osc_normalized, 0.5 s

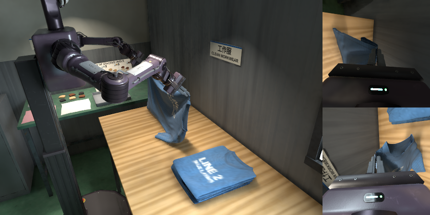R 612 -255 375, 71 1 -71, -71 -1 -71, 3. L 603 368 378, 71 1 -70, 70 1 71, 4. Base. Camera 98 -1240 842, 31 84 -44, 92 -38 -6

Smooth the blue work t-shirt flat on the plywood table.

[0.249, 0.004, 0.466, -0.005, -0.186, -0.007, 0.98, 0.252, -0.001, 0.465, -0.003, -0.185, -0.003, 1.00, 0.000, 0.000, 0.000]
